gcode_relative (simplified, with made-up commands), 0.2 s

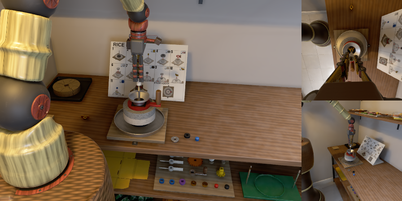R 592 -296 260, 0 0 -100, 98 -21 0, 17. Base. Camera -502 -225 840, 84 -10 -54, -11 -99 1

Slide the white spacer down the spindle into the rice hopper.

G91 G1 X-0.7 Y-0.3 Z-5.5 A0.0 B0.0 C0.0 S0.0
